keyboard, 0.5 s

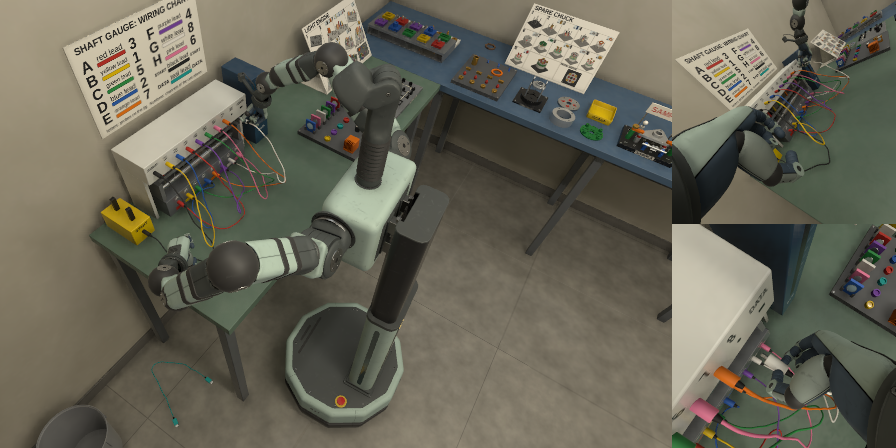R -233 1028 1230, -66 69 -31, 40 67 63, 3, tips 16 27 90, 16 47 91, 6 38 53, -8 36 47. L -294 1004 663, 15 91 39, 28 34 -90, 14, tips 14 -21 90, 14 -58 91, 6 -37 62, -8 -34 55. Base. Camera 2106, 7 79 62, 100 -8 0

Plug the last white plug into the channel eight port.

R> a4 w2 x3 thumb -1 0 0 index -1 0 1 L> x1
